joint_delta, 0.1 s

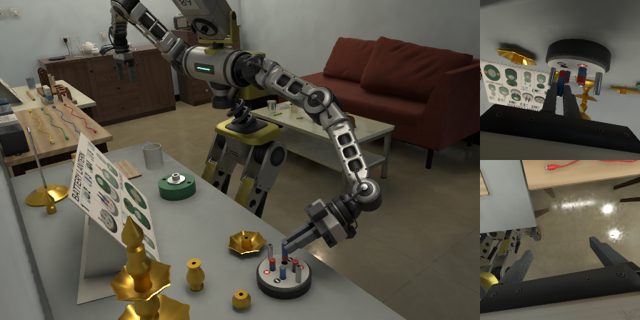R joints 142 11 94 110 42 64 72, 160 -553 275, 0 0 -100, 0 -100 0, 110. L joints 38 80 -86 34 13 74 63, 373 642 78, 75 -45 -49, 51 86 0, 13. Torso joints 357. Base. Camera 904 1127 614, -58 -70 -41, -75 66 -6

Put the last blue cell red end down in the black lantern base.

L499496500496501500498487 B500500500
